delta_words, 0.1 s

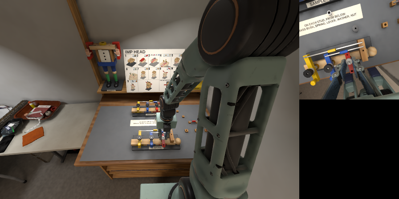R 80 616 342, 0 100 -1, 100 0 3, 21. Base. Camera 1587, 0 68 73, 100 0 0

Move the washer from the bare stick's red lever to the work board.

R up 2 close 21 B500500500
